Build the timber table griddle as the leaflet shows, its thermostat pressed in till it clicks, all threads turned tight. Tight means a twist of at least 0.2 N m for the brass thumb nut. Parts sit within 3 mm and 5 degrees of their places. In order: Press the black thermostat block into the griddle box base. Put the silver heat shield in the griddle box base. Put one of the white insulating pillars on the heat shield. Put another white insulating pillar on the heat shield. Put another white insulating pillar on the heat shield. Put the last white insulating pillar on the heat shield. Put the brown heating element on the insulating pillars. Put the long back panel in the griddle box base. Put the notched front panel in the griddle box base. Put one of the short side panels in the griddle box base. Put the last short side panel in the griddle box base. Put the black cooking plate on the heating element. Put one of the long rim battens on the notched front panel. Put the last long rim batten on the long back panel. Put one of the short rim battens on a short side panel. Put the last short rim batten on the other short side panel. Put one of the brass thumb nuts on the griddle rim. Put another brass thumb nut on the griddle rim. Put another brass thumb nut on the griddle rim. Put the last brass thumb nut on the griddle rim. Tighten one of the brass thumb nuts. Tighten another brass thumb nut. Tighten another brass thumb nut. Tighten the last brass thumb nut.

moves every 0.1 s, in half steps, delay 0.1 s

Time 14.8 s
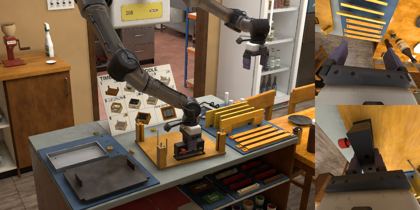C522 R535699611500600500458500591032e468607608 L614629676500600500586500551094e604591757

R503516503
R503516501
R499516498
R498516501
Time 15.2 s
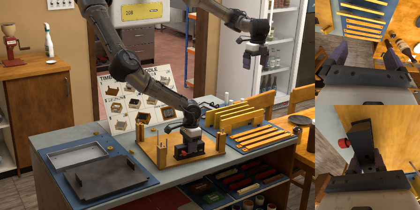C522 R536702611500600500458500591032e469608611 L614629676500600500586500551094e604591757

R498516501
R498520501
hold
hold
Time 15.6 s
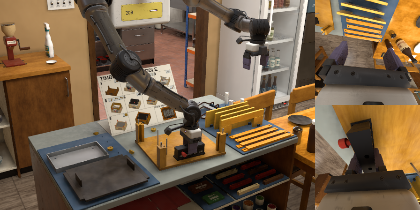C522 R536703611500600500458500591032e470609612 L614629676500600500586500551094e604590757

R498512501
R498506501
hold
hold
hold
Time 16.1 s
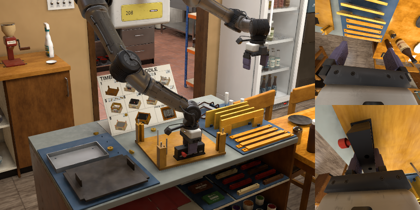C522 R536703611500600500458500591032e470609612 L614629676500600500586500551094e604591757

R500500500
hold
hold
hold
R500500500500500500510
R500500500500500500509
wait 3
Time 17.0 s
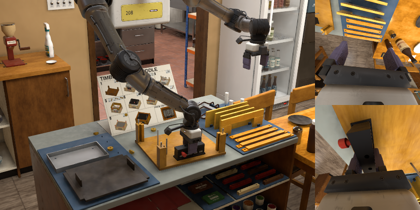C522 R536703611500600500458500591034e470609612 L614629676500600500586500551094e604591757

hold
hold
R500488500
R498472501
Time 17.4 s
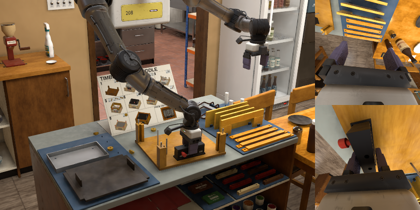C522 R536703611500600500458500591041e470609612 L614629676500600500586500551094e604591757

R497464499
R497466499
R494460500500498500500
R485450500
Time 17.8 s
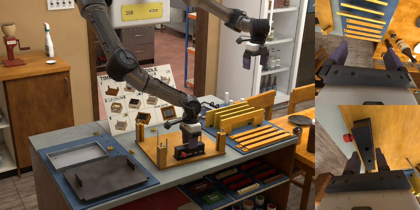C522 R535695611500600500458500591041e467606607 L614629676500600500586500551094e604591757

R461446502
R437450506500498500485
R412464507e418478449
R397476508502498499500e410480455
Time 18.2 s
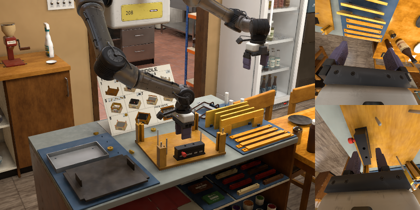C522 R526684612500600499457501590041e457602598 L614629676500600500586500551094e604591757

R390490510503498501500e405486466
R388498511
R388506511501496502500
R390510510
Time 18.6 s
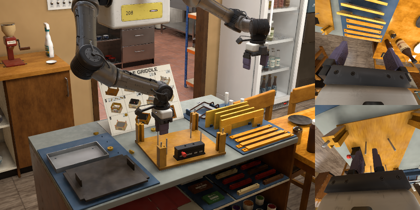C522 R503682614500600500456500590026e437598590 L614629676500600500586500551094e604591757

R390512510500498500500
R390512510500498500500
R389512508500496500500
R390514510e413480505
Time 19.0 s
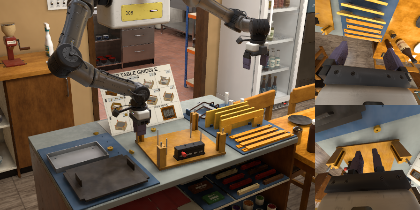C522 R479684616500600499454501589026e417597589 L614629676500600500586500551094e604591757

R390512510
R392512510500498500500
R390512510503496501500
R390512510
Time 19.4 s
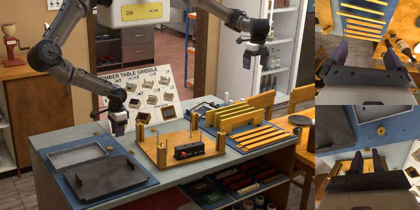C522 R456687618501600500452501588026e398593591 L614629676500600500586500551094e604591757

R391512508500498500500
R390514510
R390516510500496500500
R390516510e441468525
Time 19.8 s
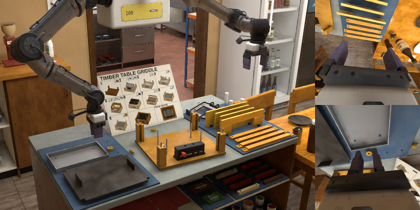C522 R433690620501600500451500587026e381587596 L614629676500600500586500551094e604591757

R395518507
R401520507500498500500
R425522507
R453520505
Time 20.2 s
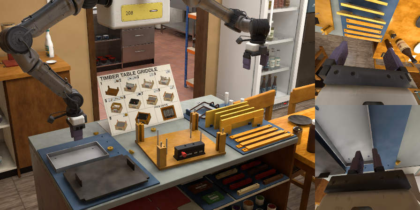C522 R411694622500600500449500586026e369581602 L614629676500600500586500551094e604591757

R479514500
hold
hold
hold
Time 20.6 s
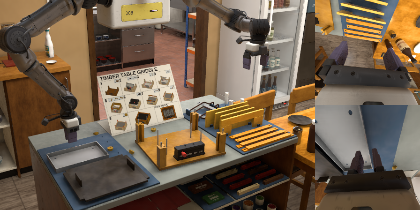C522 R407696622501600500449500586026e367581604 L614629676500600500586500551094e604591757

hold
R501514502
R501530502499500503500
R503546503
R503554501
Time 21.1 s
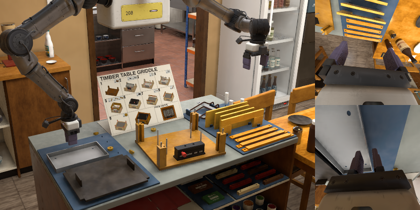C522 R407700623500600500449500586026e369583604 L614629676500600500586500551094e604591757

R501548502
R500532500
R500516500
hold
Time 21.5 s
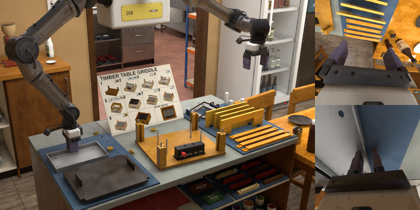C522 R407709623500600500449500586026e373590605 L614629676500600500586500551094e604591757

hold
R500498500500500500474
hold
hold
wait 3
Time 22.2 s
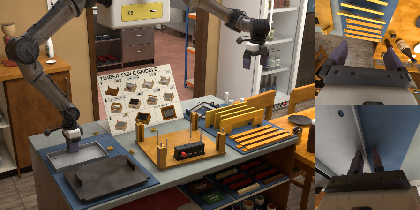C522 R407709623500600500449500586026e373591605 L614629676500600500586500551094e604591757

hold
hold
hold
hold
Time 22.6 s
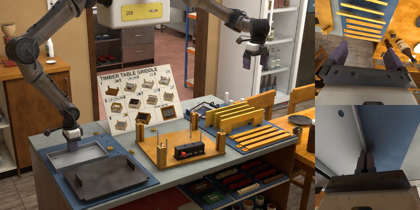C522 R407709623500600500449500586003e373591605 L614629676500600500586500551094e604591757

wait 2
R500492500
R500480500
R501458497
R506438498
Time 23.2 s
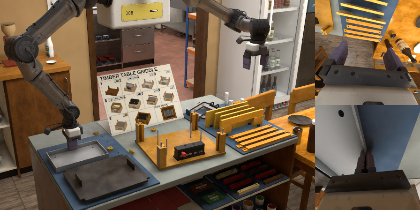C522 R407707623499600500449499586003e373590604 L614629676500600500586500551094e604591757

R518416503e472446492
R533404506e476444491
R552406511
R566420515500502500500
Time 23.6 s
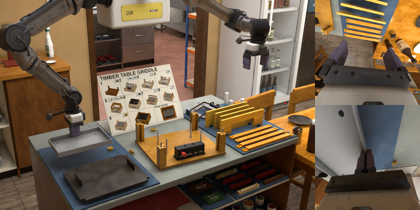C522 R412689624499600500449500586003e367579603 L614629676500600500586500551094e604591757

R584438519499502498500
R595452520499502498500
R602466522499502498500
R604478521499502498500
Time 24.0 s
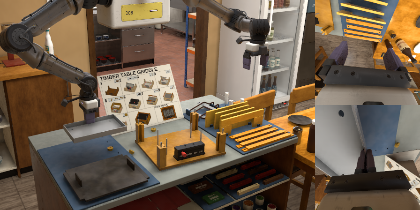C522 R430676628499600500450499587003e371579600 L614629676500600500586500551094e604591757

R606490523499502498500e586556472
R607498524499504498500e596558478
R607500524e598556483
R605502525497502497500e598552491
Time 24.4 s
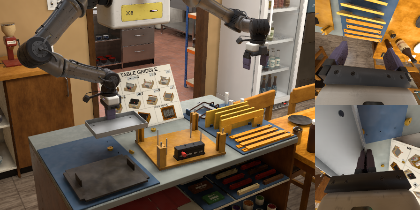C522 R452675633499600501453499588003e388591594 L614629676500600500586500551094e604591757

R606502523497502497500
R606502523
R606502523499502498500
R604502523
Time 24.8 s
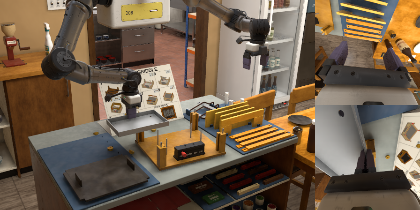C522 R475676638500600500454500589003e409601593 L614629676500600500586500551094e604591757

R607504524497502499500
R607506524497504499500e604526521
R607510524
R604514521499502496500
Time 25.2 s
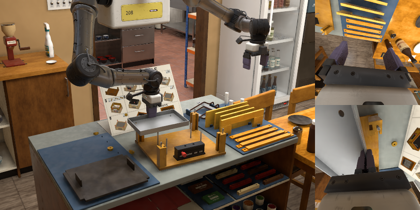C522 R497677644499600500456500590003e431608597 L614629676500600500586500551094e604591757

R595522520499502498500
R581528518497502499500
R554530512497502499500
R527526506
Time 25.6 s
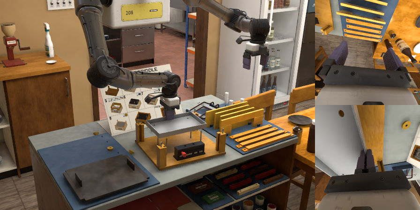C522 R516683648500600500457500590003e449613605 L614629676500600500586500551094e604591757

R506516500
R502504499
hold
hold
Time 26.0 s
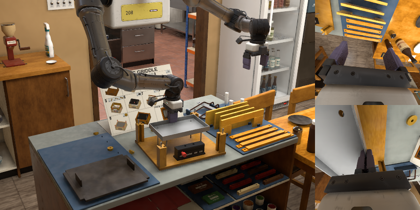C522 R518686648500600500457500590003e452614608 L614629676500600500586500551094e604590757

hold
R501502497496502499500
R504506499
R503510501
R502514499
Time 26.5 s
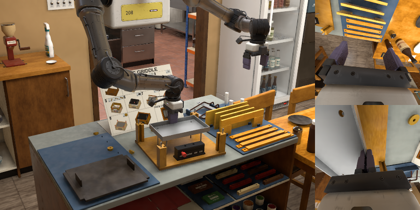C522 R518687648500600499458501591003e452615609 L614629676500600500586500551094e604590757

R499522498
R499528498
R500532500
R500536500
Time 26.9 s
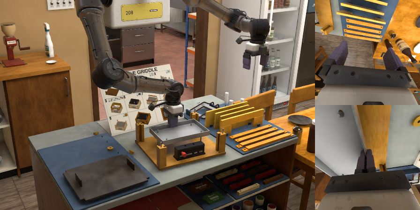C522 R518693648500600499458501591003e452616610 L614629676500600500586500551094e604590757

R500538500e509508514
R499538498
R501538497
R500536500
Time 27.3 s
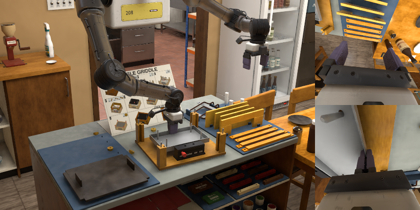C522 R518701648500600499458501591003e454618614 L614629676500600500586500551094e604591757

R500528500
R501520497
hold
R500502500
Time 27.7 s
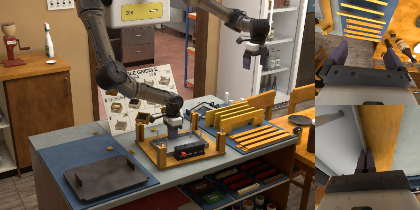C522 R518707648500600499458501591003e455620617 L614629676500600500586500551094e604591757

hold
hold
R500500500500500500510
hold
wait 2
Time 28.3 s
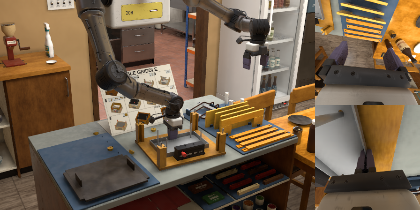C522 R518707648500600499458501591003e455620618 L614629676500600500586500551094e604591757

hold
hold
R500498500 L501502502500500500460
R500486500 L500510513500500500460
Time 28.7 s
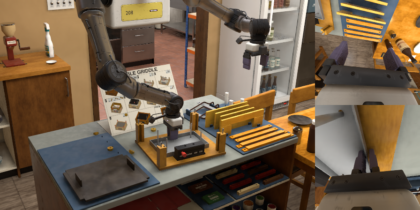C522 R518707648500600499458501591013e455620618 L614629677500600500586500551094e604590757

R500472500 L502522527500500500460
R500466500 L503540547500500500460
R497466499 L505556568500500500461
R494460496 L505566580
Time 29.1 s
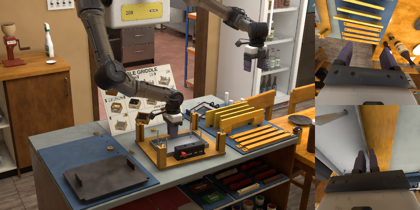C522 R518701648500600499458501591013e454619615 L614635684500600500586500551067e603588763

R486450488 L506570582
R469438474e469472449 L506570582e471482560
R454428462 L506570584
R443426453 L504572585
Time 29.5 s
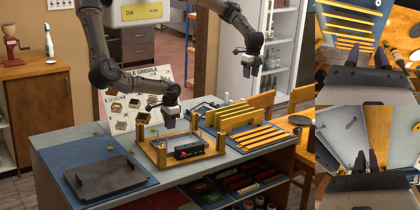C522 R514690644500600499458501591013e449615608 L615650701500600500586500551042e598582777

R435430449 L504572585
R432436446 L506572584
R432440446 L506572582
R432442446 L506572582
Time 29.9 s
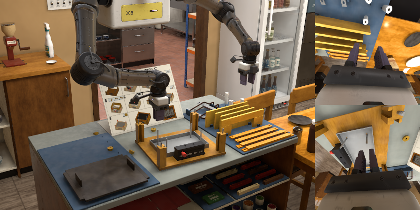C522 R500675634500600499458501591013e435607596 L617666719500600500586500551042e591582786

R430442445 L505574580
R427442444e419438465 L504572577
R429444443 L503568568
R429444443 L503554549
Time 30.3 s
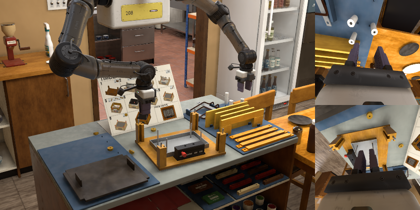C522 R486663622500600499458501591013e418595588 L617681736500600500586500551042e584585791

R429444443 L502538527
R429444443501500502500 L501520510
R430444445 L501506504
R430444445
